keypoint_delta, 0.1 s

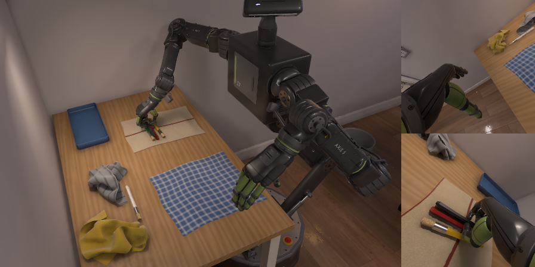R -272 873 1213, -1 100 0, -91 -1 -43, 2, tips 18 34 107, 18 56 108, 6 45 62, -10 43 56, -22 42 50. L 116 606 559, 0 100 0, 91 0 42, 96, tips 15 12 123, 21 -106 124, 4 -106 125, -13 -107 122, -28 -104 102. Base. Camera 1672, -2 60 80, 100 4 0

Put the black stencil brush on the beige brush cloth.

R500504501496499497505499501t500504498i501495498m500499501r500499500l500500500 L500500500 B500500500
